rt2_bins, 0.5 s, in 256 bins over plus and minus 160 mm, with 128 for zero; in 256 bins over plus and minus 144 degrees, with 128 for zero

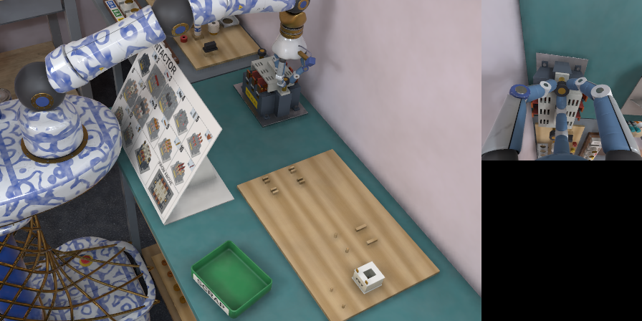R 688 -52 986, 0 -1 -100, -91 42 0, 19, tips 0 -17 146, 16 8 147, -16 8 146. Base. Camera -54 -1100 2006, 35 59 -73, 88 -47 4

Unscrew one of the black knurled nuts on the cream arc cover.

0 128 128 128 128 127 93 208 128 118 132 141 135 134 117 133 133 128 128 128
